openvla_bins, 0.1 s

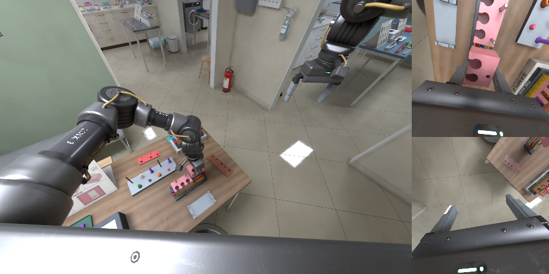R 358 -141 499, 0 62 78, -100 -3 3, 110. L -55 160 713, 0 62 79, -58 -64 51, 53. Base. Camera 1618, 0 -62 -78

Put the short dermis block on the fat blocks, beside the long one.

128 128 128 128 128 128 255 128 130 131 128 128 128 99 128 128 128
